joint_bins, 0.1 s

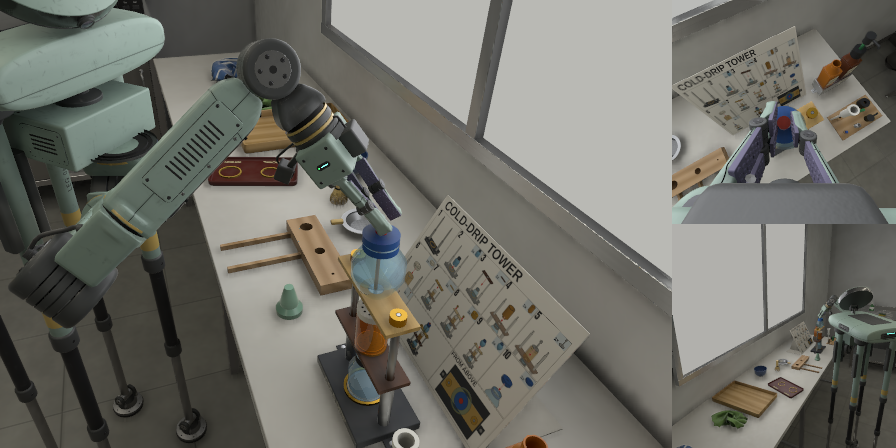R joints 63 101 -46 104 -86 97 -148, 734 -49 381, 59 17 -79, 25 -97 -3, 16. Torso joints 610. Base. Camera 903 -628 785, -31 76 -57, 92 40 4

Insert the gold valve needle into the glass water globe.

128 129 128 127 129 129 128 60 128 128 128 128
